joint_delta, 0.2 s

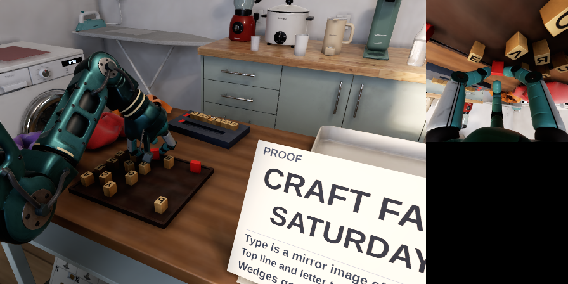R joints -14 9 113 -33 -95 -83, 521 64 42, 48 23 -84, -17 97 17, 24, tips 0 -20 153, 19 11 153, -16 9 153. Torso joints 689. Base. Camera 1 -355 406, 79 39 -47, 45 -89 2

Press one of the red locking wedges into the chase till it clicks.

R500500500500500500490t500504498i494496497m505497497 B500500500
